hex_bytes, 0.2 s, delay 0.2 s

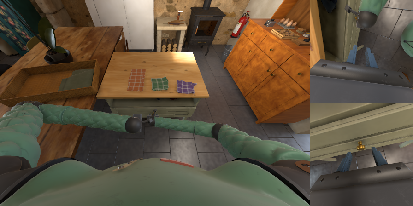R -14 989 525, 0 74 67, 100 0 0, 59. L -105 702 320, 4 88 48, 0 48 -88, 26. Base. Head 0 55. Camera 1481, 0 82 57, 100 0 0

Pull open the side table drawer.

80A7FB8298008008007C9800800800800800800C47800800800800800
